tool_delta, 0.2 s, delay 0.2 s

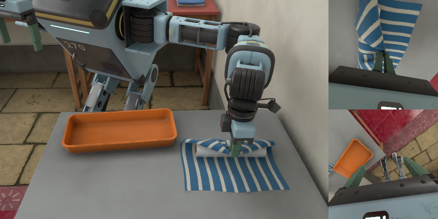R -395 326 765, 0 100 0, -90 0 43, 110. L 187 548 568, 0 100 0, -1 0 -100, 6. Base. Camera 616, 0 59 81, 100 0 0

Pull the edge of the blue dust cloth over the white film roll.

R500500500 L500538536500500500519 B500500500
